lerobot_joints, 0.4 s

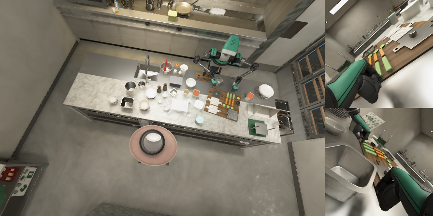R joints 101 57 -89 112 77 -41 18, 555 -81 44, 19 18 -96, 70 66 26, 0, tips 21 44 80, 17 47 124, 6 43 75, -10 40 66, -22 39 60. L joints 124 63 -116 114 55 -46 60, 597 211 43, 26 -3 -96, -95 15 -27, 0, tips 21 -44 80, 17 -48 125, 6 -43 74, -10 -40 66, -22 -39 60. Torso joints 205. Base. Camera 1894 -770 1925, -37 -3 -93, -20 98 5
{"right_j1.pos": 101.0, "right_j2.pos": 56.7, "right_j3.pos": -89.0, "right_j4.pos": 111.7, "right_j5.pos": 77.4, "right_j6.pos": -40.7, "right_j7.pos": 17.9, "right_grip.pos": 0, "right_thumb_x.pos": 21.0, "right_thumb_y.pos": 44.2, "right_thumb_z.pos": 80.2, "right_index_x.pos": 17.3, "right_index_y.pos": 47.5, "right_index_z.pos": 124.4, "right_middle_x.pos": 5.9, "right_middle_y.pos": 43.4, "right_middle_z.pos": 74.7, "right_ring_x.pos": -10.2, "right_ring_y.pos": 39.9, "right_ring_z.pos": 66.0, "right_little_x.pos": -22.3, "right_little_y.pos": 38.9, "right_little_z.pos": 59.7, "left_j1.pos": 124.5, "left_j2.pos": 62.8, "left_j3.pos": -116.0, "left_j4.pos": 113.5, "left_j5.pos": 54.7, "left_j6.pos": -46.3, "left_j7.pos": 59.6, "left_grip.pos": 0, "left_thumb_x.pos": 20.6, "left_thumb_y.pos": -44.1, "left_thumb_z.pos": 80.2, "left_index_x.pos": 17.1, "left_index_y.pos": -48.1, "left_index_z.pos": 124.5, "left_middle_x.pos": 6.0, "left_middle_y.pos": -43.2, "left_middle_z.pos": 74.2, "left_ring_x.pos": -10.1, "left_ring_y.pos": -40.1, "left_ring_z.pos": 66.4, "left_little_x.pos": -22.4, "left_little_y.pos": -38.7, "left_little_z.pos": 59.6, "t1.pos": 205.4, "forward.pos": 0.0, "left.pos": 0.0, "turn_left.pos": 0.0}

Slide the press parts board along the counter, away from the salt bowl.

{"right_j1.pos": 99.7, "right_j2.pos": 55.4, "right_j3.pos": -92.1, "right_j4.pos": 108.7, "right_j5.pos": 76.1, "right_j6.pos": -36.7, "right_j7.pos": 16.8, "right_grip.pos": 0, "right_thumb_x.pos": 20.9, "right_thumb_y.pos": 44.2, "right_thumb_z.pos": 80.2, "right_index_x.pos": 17.2, "right_index_y.pos": 48.1, "right_index_z.pos": 124.9, "right_middle_x.pos": 6.6, "right_middle_y.pos": 43.7, "right_middle_z.pos": 74.0, "right_ring_x.pos": -10.3, "right_ring_y.pos": 39.9, "right_ring_z.pos": 66.6, "right_little_x.pos": -22.3, "right_little_y.pos": 38.9, "right_little_z.pos": 59.6, "left_j1.pos": 120.4, "left_j2.pos": 60.2, "left_j3.pos": -116.5, "left_j4.pos": 110.8, "left_j5.pos": 49.7, "left_j6.pos": -44.3, "left_j7.pos": 63.3, "left_grip.pos": 0, "left_thumb_x.pos": 20.6, "left_thumb_y.pos": -44.0, "left_thumb_z.pos": 79.9, "left_index_x.pos": 16.8, "left_index_y.pos": -48.2, "left_index_z.pos": 124.2, "left_middle_x.pos": 6.0, "left_middle_y.pos": -43.2, "left_middle_z.pos": 74.1, "left_ring_x.pos": -10.2, "left_ring_y.pos": -40.7, "left_ring_z.pos": 66.3, "left_little_x.pos": -22.3, "left_little_y.pos": -38.8, "left_little_z.pos": 59.3, "t1.pos": 205.5, "forward.pos": 0.0, "left.pos": 0.0, "turn_left.pos": 0.0}
